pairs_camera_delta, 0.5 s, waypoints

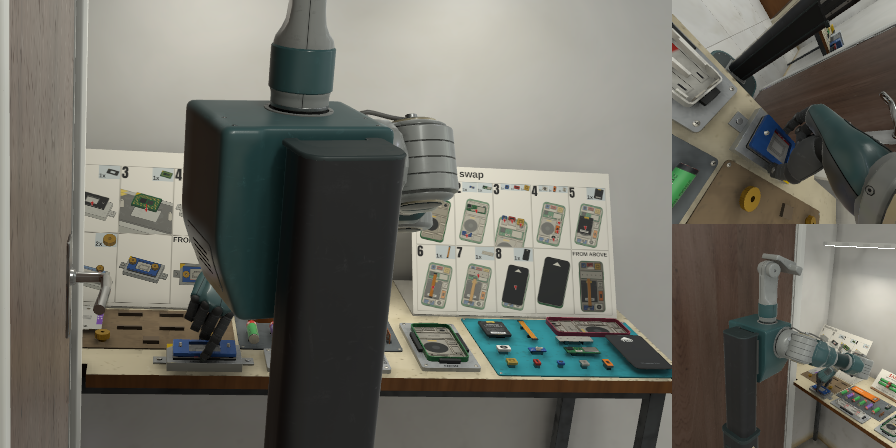R -220 203 1801, -40 89 22, 14 30 -94, 34, tips 16 13 124, 15 78 125, 6 45 62, -10 43 56, -22 42 51. Base. Camera 768, 9 -95 -29

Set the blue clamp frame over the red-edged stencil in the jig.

position x=+0 y=-3 z=-1 rotation rx=-0.1 ry=+0.0 rz=-0.1 grip=+5 thumb thumb_x=+0 thumb_y=-4 thumb_z=+0 index index_x=+0 index_y=+3 index_z=+0 middle middle_x=+0 middle_y=+0 middle_z=+0 ring ring_x=+0 ring_y=-1 ring_z=+0 little little_x=+1 little_y=+0 little_z=+0 | base forward=+0 left=+0 turn_left=+0.0
